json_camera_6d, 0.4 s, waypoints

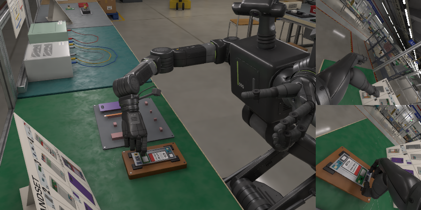R -61 155 1002, 0 88 47, 30 45 -84, 18, tips 17 24 106, 17 70 108, 6 43 74, -10 41 66, -22 39 59. L 200 13 565, -96 25 -14, -26 -56 79, 96, tips 15 12 123, 21 -106 124, 4 -106 125, -13 -107 122, -28 -104 102. Base. Camera 665, 0 -88 -48
{"right": {"position": [-0.061, 0.155, 1.002], "rotation": [0.954, -0.138, 0.265, 0.299, 0.449, -0.842], "gripper": 0.018, "thumb": [0.017, 0.024, 0.106], "index": [0.017, 0.070, 0.108], "middle": [0.006, 0.043, 0.074], "ring": [-0.010, 0.041, 0.066], "little": [-0.022, 0.039, 0.059]}, "left": {"position": [0.200, 0.013, 0.565], "rotation": [-0.117, -0.792, -0.600, -0.256, -0.560, 0.788], "gripper": 0.096, "thumb": [0.015, 0.012, 0.123], "index": [0.021, -0.106, 0.124], "middle": [0.004, -0.106, 0.125], "ring": [-0.013, -0.107, 0.122], "little": [-0.028, -0.104, 0.102]}, "base": [0.000, 0.000, 0.000]}

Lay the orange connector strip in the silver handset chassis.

{"right": {"position": [-0.066, 0.149, 1.011], "rotation": [0.954, -0.139, 0.265, 0.299, 0.451, -0.841], "gripper": 0.012, "thumb": [0.017, 0.029, 0.106], "index": [0.018, 0.064, 0.108], "middle": [0.006, 0.043, 0.074], "ring": [-0.010, 0.041, 0.066], "little": [-0.022, 0.040, 0.059]}, "left": {"position": [0.200, 0.013, 0.565], "rotation": [-0.117, -0.792, -0.600, -0.256, -0.559, 0.788], "gripper": 0.096, "thumb": [0.015, 0.012, 0.123], "index": [0.021, -0.106, 0.124], "middle": [0.004, -0.106, 0.125], "ring": [-0.013, -0.107, 0.122], "little": [-0.028, -0.104, 0.102]}, "base": [0.000, 0.000, 0.000]}
